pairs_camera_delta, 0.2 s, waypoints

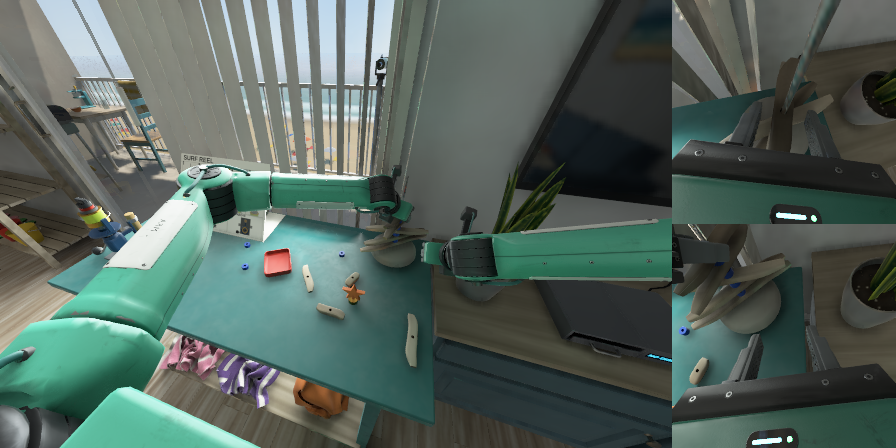R 270 82 602, 13 11 99, 99 10 -14, 52. L 202 -29 718, 46 21 86, 77 39 -51, 52. Base. Head 17 36. Camera 599, -1 -79 -61

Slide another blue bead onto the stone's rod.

R: position x=+0 y=+0 z=+0 rotation rx=+0.2 ry=+0.1 rz=+0.0 | L: position x=-32 y=-11 z=-55 rotation rx=-0.1 ry=-0.7 rz=-0.4 | base forward=+0 left=+0 turn_left=+0.0
